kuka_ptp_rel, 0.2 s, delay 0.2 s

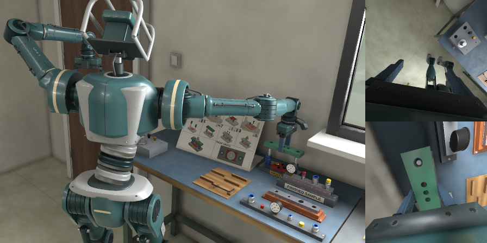R joints 89 79 -101 57 -83 80 -82, 395 -660 934, -1 1 -100, -86 50 1, 54. L joints -16 133 31 116 131 -80 40, 366 267 1161, 0 0 -100, 0 -100 0, 110. Torso joints 427. Base. Camera -1138 -439 1597, 92 15 -36, 18 -98 5

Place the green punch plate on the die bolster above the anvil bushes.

R: PTP_REL {A1 -0.08, A2 -0.07, A3 -0.02, A4 0.01, A5 0.05, A6 -0.09, A7 0.07}
R: GRIP(43.9)
